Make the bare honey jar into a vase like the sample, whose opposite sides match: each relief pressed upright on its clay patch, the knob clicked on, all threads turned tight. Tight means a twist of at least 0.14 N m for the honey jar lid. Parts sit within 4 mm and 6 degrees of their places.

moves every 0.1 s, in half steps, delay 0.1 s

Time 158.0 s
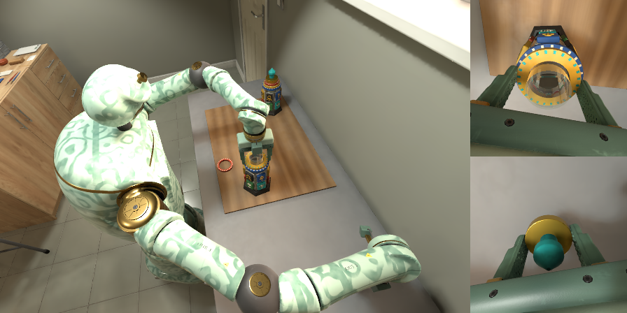C551 R568687272500600500599500517058e497625259 L502658361500600499600500509081e460604421

hold
hold
L498474500
L500434500
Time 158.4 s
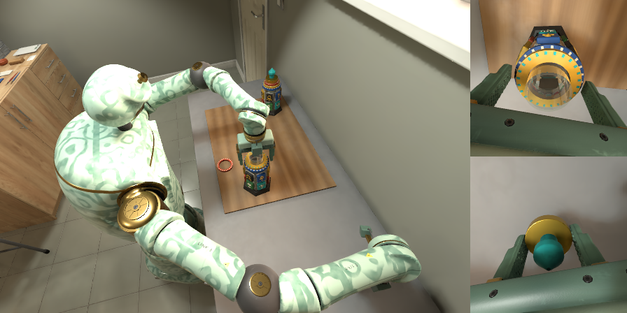C551 R568687272500600500599500517058e497625259 L502659361500600499600500509097e460605421

L494410504500504500500
L482408510500510500500
L462434528500514500500
L437478549500518500500e481488574
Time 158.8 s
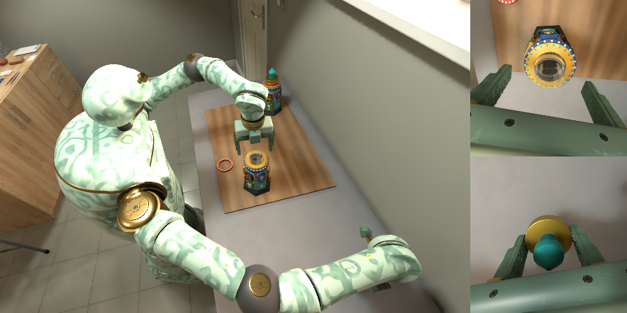C551 R568687272500600500599500517058e497625258 L501643362500600499600500506097e457595421

L421524561500518500500
L419556563500516502500
L425574557502514502500
L431586551502512502500
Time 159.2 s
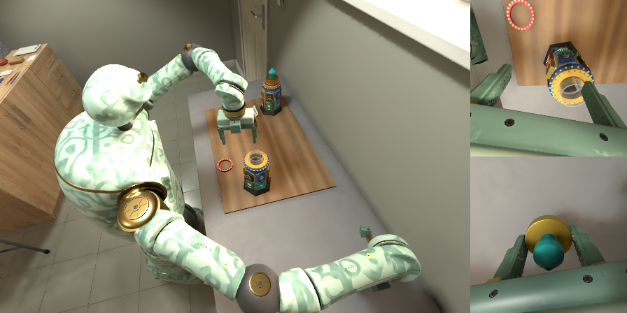C551 R568687272500600500599500517058e497625259 L488643372501600499600499495097e453596438

L437594545500512502500
L444598541500512502500
L452602535500512502500
L458606526500512502500
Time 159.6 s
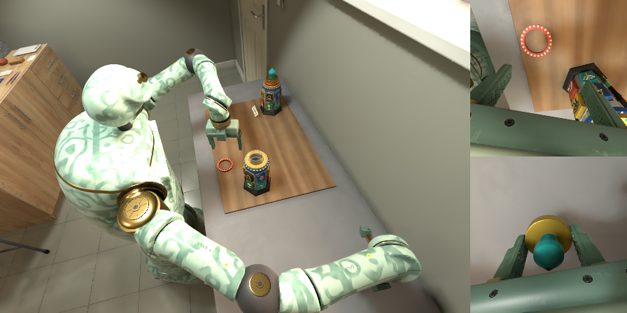C551 R568687272500600500599500517058e497625258 L475661382501600500599499486097e450608452

L470596518500510502500
L482578510502508502500
L492550506502506500500
L496522502
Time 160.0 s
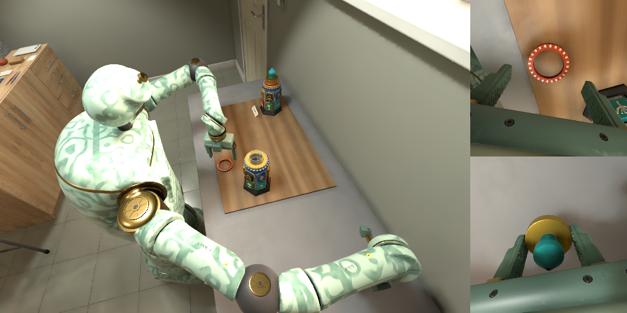C551 R568687272500600500599500517058e497625258 L468684388500600500597500477097e448620457

hold
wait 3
L500498500
L500498498
L500498498
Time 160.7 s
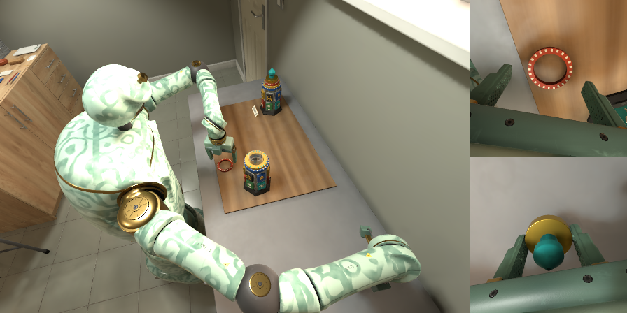C551 R568687272500600500599500517058e497625258 L467687388500600500597500476097e448621457

hold
hold
L500526498498500500490
L502552498
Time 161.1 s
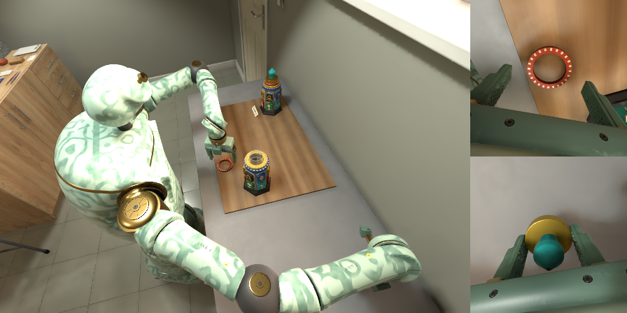C551 R568687272500600500599500517058e497625258 L468687388500600500597500476097e448621457

L500554498
L500536498
L498516498
L498504500
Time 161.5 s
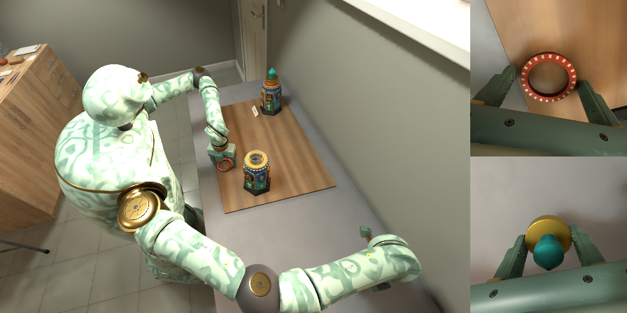C551 R568687272500600500599500517058e497625258 L468697387500600500597500476087e449628456

hold
hold
L500498500500500500460
L500498500500500500460
L498498500500500500460
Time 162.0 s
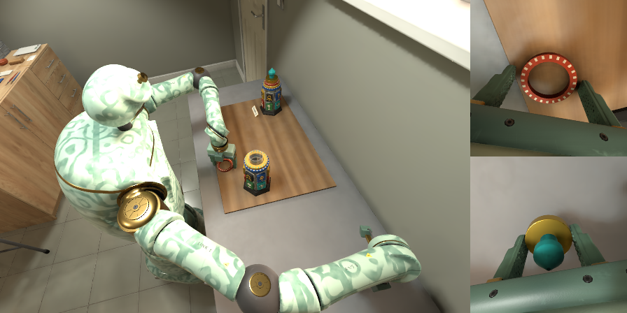C551 R568687272500600500599500517058e497625258 L468697387500600500597500476087e449628456

L498500500500500500490
L498484500500500500490
L500456500500500500490
L504428498498502498500
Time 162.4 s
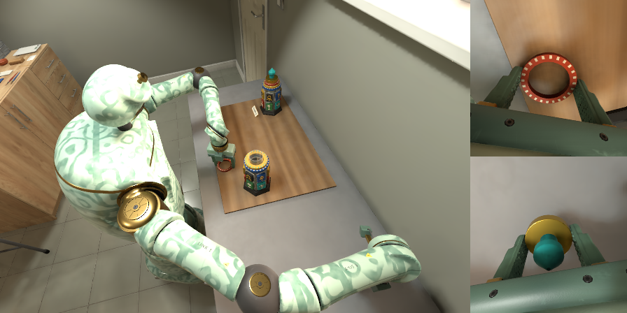C551 R568687272500600500599500517058e497625258 L468696387500600500597500476071e449628456

L508412494498508496500
L516402490498514496500
L526394482496516496500
L536390476496514494500
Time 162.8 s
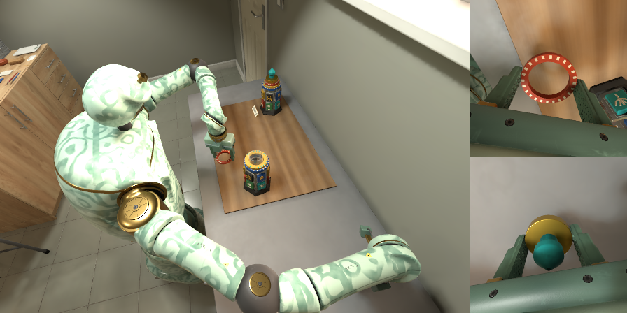C551 R568687272500600500599500517058e497625258 L469681387502600498596498472071e448617457

L544392470496514494500
L550396465496516494500
L556400461496516494500
L562404459498516492500
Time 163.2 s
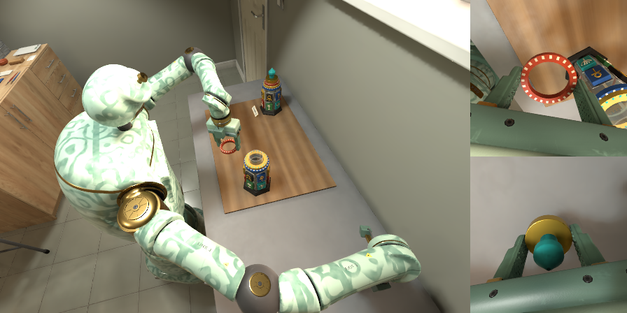C551 R568687272500600500599500517058e497625258 L479656380505600495592493461071e449604451

L567410453496516490500
L575432449496520488500
L581466445496526486500
L569502453496526486500
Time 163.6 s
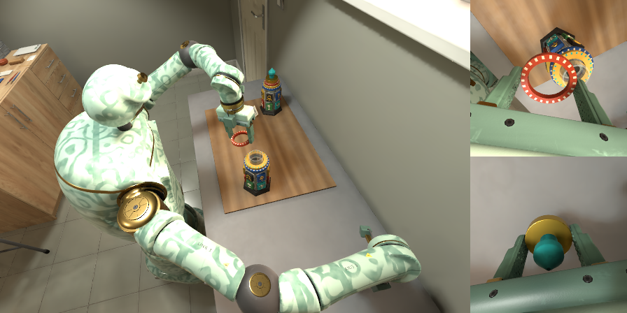C551 R568687272500600500599500517058e497625258 L492638370510599491585487449071e452594438

L542536474496520490500
L516542492498512492500
L502526500
L498506500
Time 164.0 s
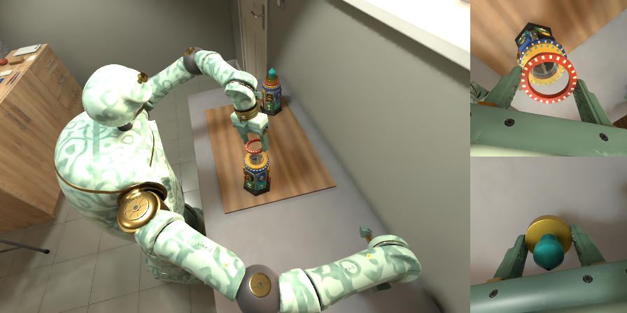C551 R568687272500600500599500517058e497625258 L503642364515598487576480438071e455597432

hold
hold
L490514496492500492500
L484526490486500486500
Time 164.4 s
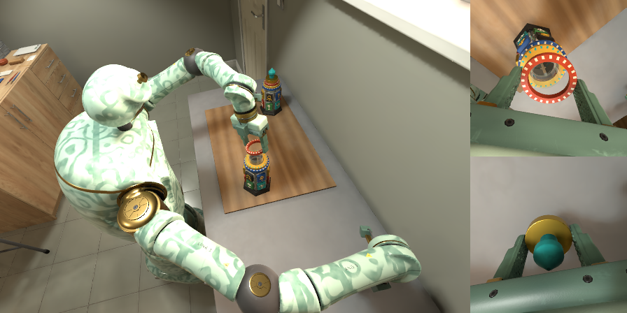C551 R568687272500600500599500517058e497625258 L502643364516598487575480437071e455598432

L486528492486500486500
L494520496492500492500
L502512494496500496500
L508504492500500500500
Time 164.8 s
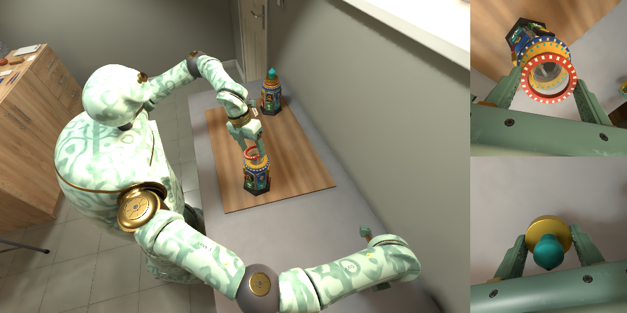C551 R568687272500600500599500517058e497625258 L500648362524595479573468440071e455604439

L510504492510500512500
L506504494520500522500
L504506496524500528500
L502506498522500526500
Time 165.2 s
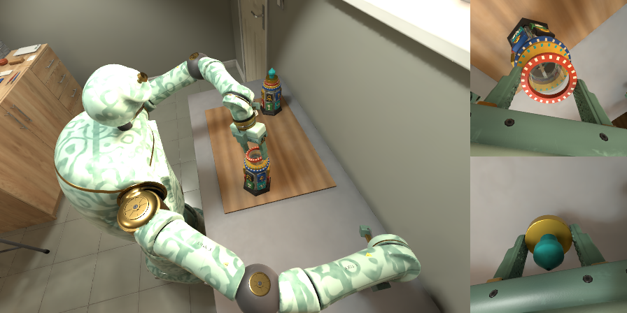C551 R568687272500600500599500517058e497625258 L502650361516598485575478438071e457602432

L500508500516500520500
L498514500512500514500
L496524502
L496528502
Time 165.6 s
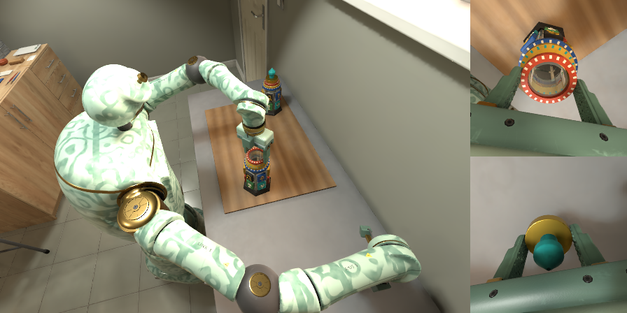C551 R568687272500600500599500517058e497625258 L502652361500600498577499436071e458599420

L498518502
L498506500
hold
hold
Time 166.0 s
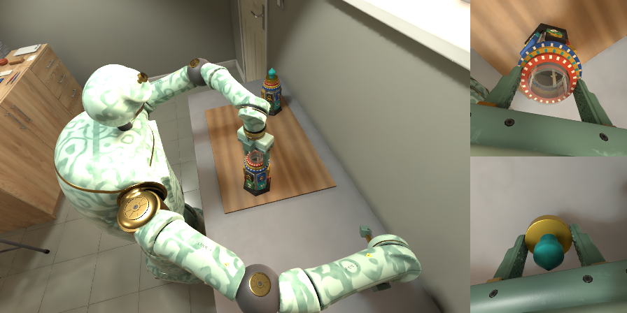C551 R568687272500600500599500517058e497625258 L502656361500600499577500436071e459601420

hold
L500502498500500500515
hold
L498500500
hold
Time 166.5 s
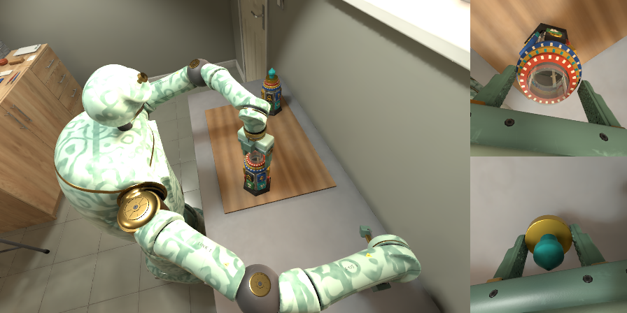C551 R568687272500600500599500517058e497625258 L502656361499600500577500436086e459602420

R496494504500498500500 L498492500
R480484526498486498500 L500466500
R461472552496472498500 L498438504
R443458579496462498500 L482434528
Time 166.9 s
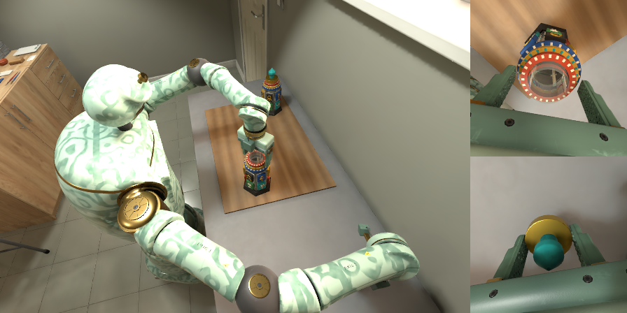C551 R568686273500600499598500519058e496624257 L502655361499600499577500436086e459600420

R433448593496458500500 L467450558
R429444601494456500500 L453478589
R429440601494456500500 L445502605
R429440599494456502500 L441518611
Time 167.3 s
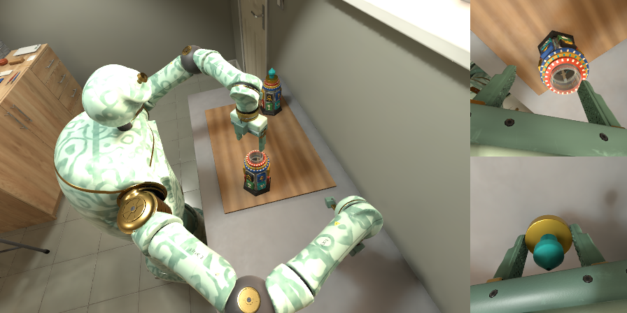C551 R556677289503600496589499545058e493619253 L498643369500600499577500436086e454593431

R429440599494458502500 L439524611
R431440599492458502500 L439528611
R431440601492458502500 L439532611
R429440601492458502500 L439534611
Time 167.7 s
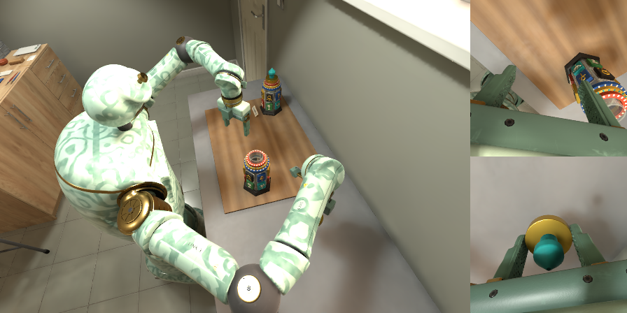C551 R540664312505599492569502573058e495613258 L485648395501600499577499436086e443596455

R429440599494458502500 L439534611
R429440599492456504500 L441532609
R431442601492454504500 L441534609
R431446601490450504500 L441534609
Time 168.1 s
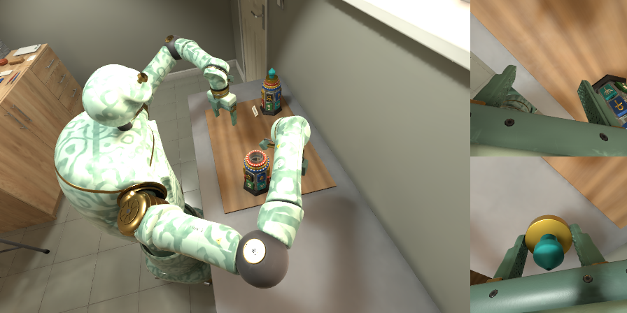C551 R527653331507599489547507588058e500603271 L474654415501600499577499436086e425601474

R429450601488446504500 L441532609
R429460599486434506500 L441530609
R433474595484424510500 L441528607
R453496567484430510500 L451522589
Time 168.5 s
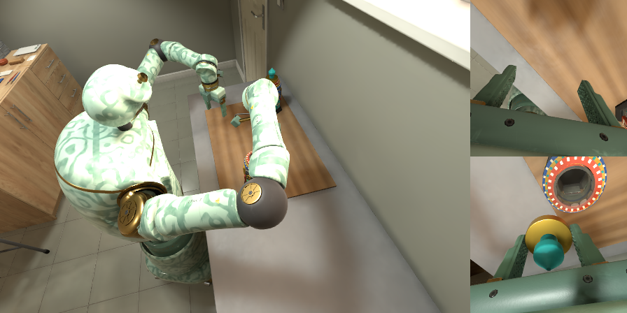C551 R511641354511598482503517598058e501592292 L461661441501600499577499436086e403607485

R476514532486446508500 L465514562
R494514508494470504500 L482508532
R500504500498490502500
hold
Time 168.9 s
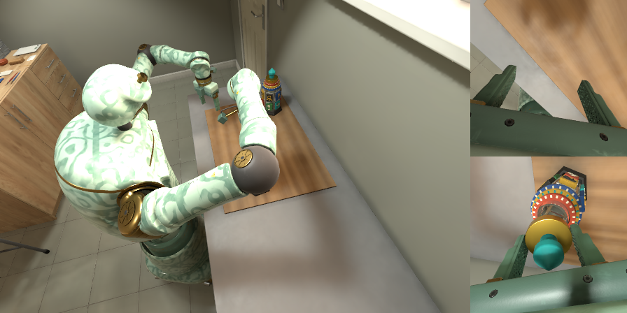C551 R504642364513597478464526590058e500589304 L454665455501600499577499436086e389612489

hold
R488514502492502498500
R480528504486502498500
R484530502488500498500
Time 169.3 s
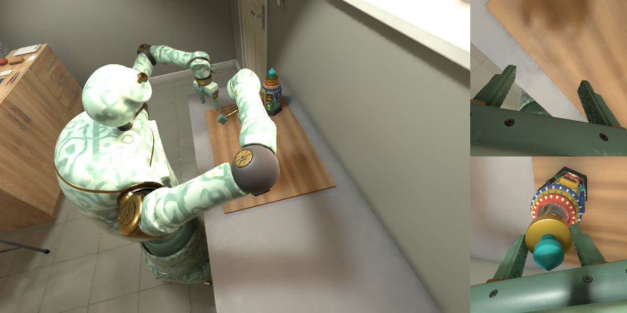C551 R503643364513596476464528589058e500589305 L454665455500600500577500436086e389612489

R492522500494500498500
R500514492
R502504490
R504500488
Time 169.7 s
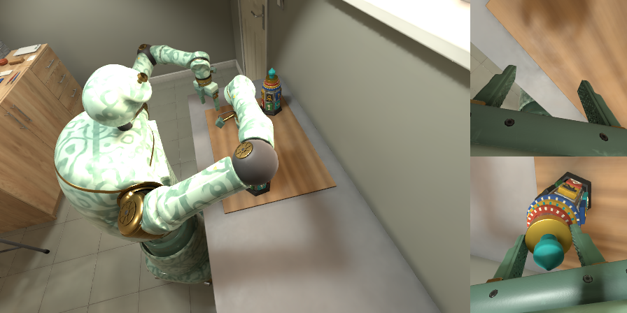C551 R501648365514594470464533587058e500590309 L454665455500600500577500436086e389612489

R504500490504500502500
R502502492516500508500
R500504494528500512500
R500506494532502514500e521548436
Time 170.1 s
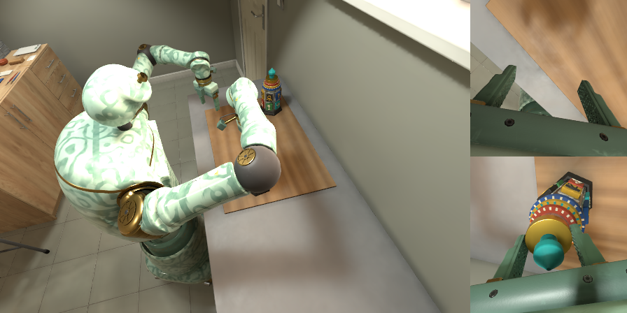C551 R502649363512596475463528589058e501592304 L454665455500600500577500436086e389612489

R500506496530500514500
R500508498524500510500
R498508500518500506500
R498508500510500504500
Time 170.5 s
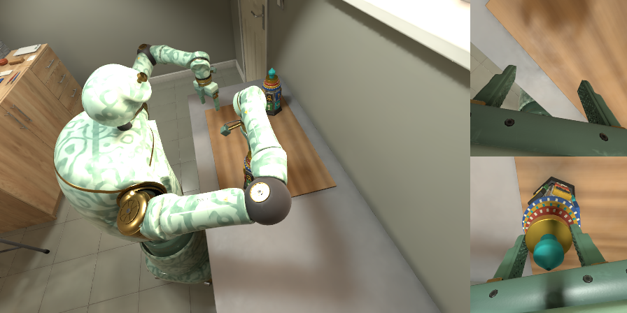C551 R502651362504600496462506592058e504601292 L454665455500600500577500436086e389612489

R498508502506500504500
hold
hold
R496508502500532502500
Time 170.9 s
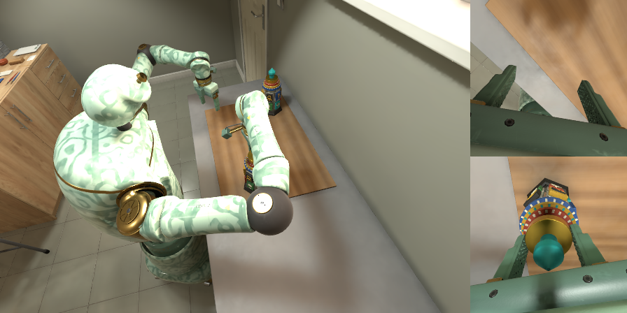C551 R502651362502600500462501593058e505603290 L454665455500600500577500436086e389612488

R496510502500568500500
R498510502500590500500
R498510502498598502500
R498510502498604502500
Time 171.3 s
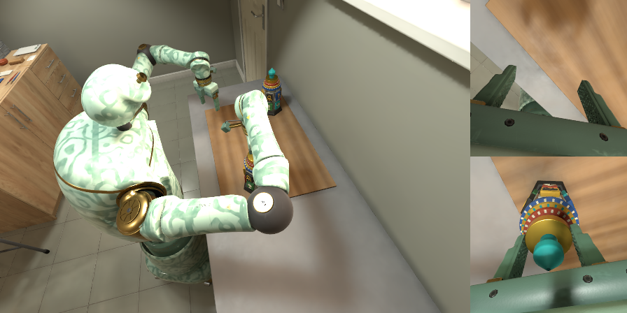C551 R502651362502600499501501600058e505604290 L453665455500600500577500436086e389612488

R498510502496604500500e508528510
R498510500496604500500
R498510500496604502500
R498510500496604502500 L500498500
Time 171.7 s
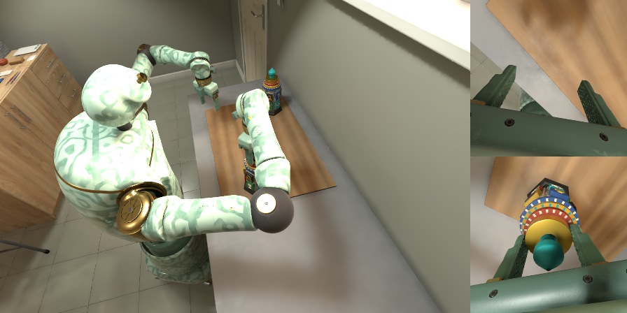C551 R502651362500600498569501573058e506608292 L453665455500600500577500436086e389612489

R496510500494604502500
R496510500494604504500
R496510500494604504500
R496510500496604506500e504534506
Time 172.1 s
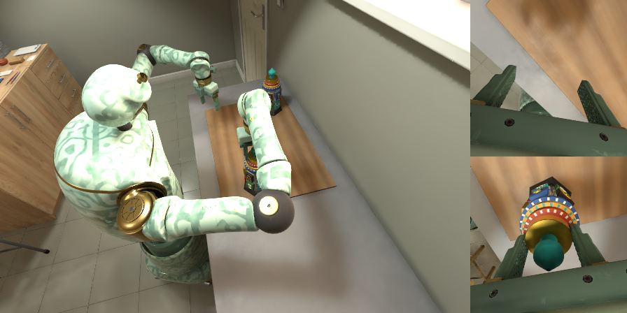C551 R503652362498600497600502506058e507612293 L454665455500600500577500436086e389612489

R496510500498606506500e504540504
R496508500498604504500e504542502
R496508500498604504500
R498508502498604504500
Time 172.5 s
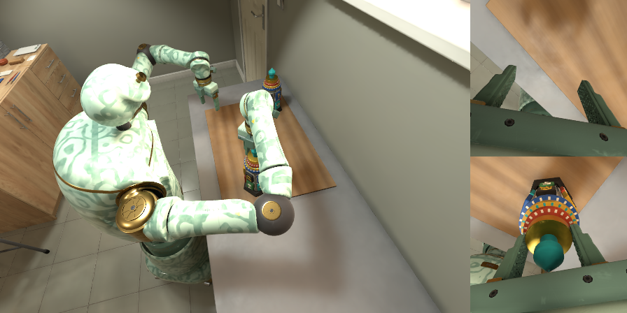C551 R503652362496600498577502437058e508618294 L453665455500600500577500436086e389612488

R496508502498604504500e502526498
R496508502498604504500e500518494
R498508502498604502500e500516494
R498508502498604502500e500514494
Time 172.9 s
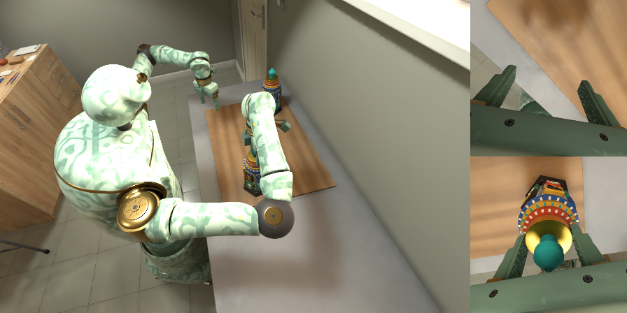C551 R502652362494600501523502403058e508622293 L454665455500600500577500436086e389612488

R496508500498604502500e500514496
R496508500496604502500e500512496
R496508500496604502500e500508498
R496508500496604502500e500506500
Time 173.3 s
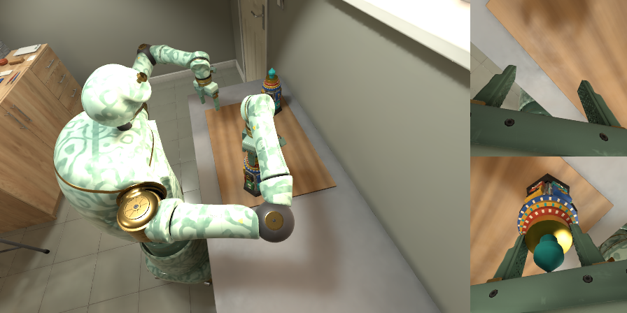C551 R503652362495600505442501418058e508624292 L454665455500600500577500436086e389612488

R498508500496602504500e500504500
R496508500496592504500e500500502
R496508500496574504500e500498502
R496508500496544504500
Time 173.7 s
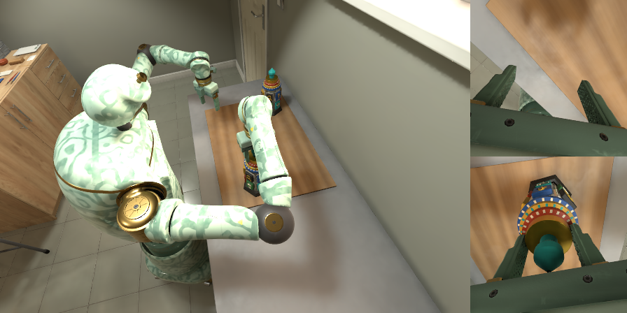C551 R503652362498600506405500469058e508624291 L453665455500600500577500436086e389612488

hold
hold
hold
R496508500498502506518
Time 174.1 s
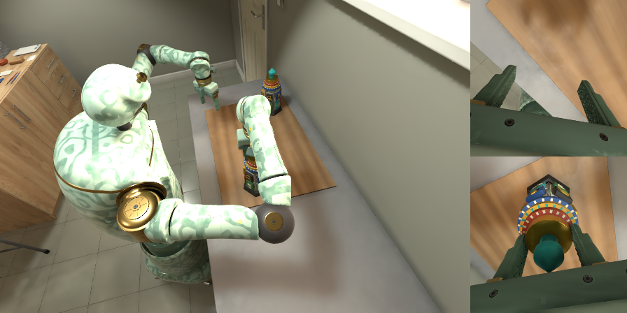C551 R503652362500600506400500496058e508623291 L454665455500600500577500436086e389612488

hold
R498506500498500504500
R498500500
R498496500498482500500
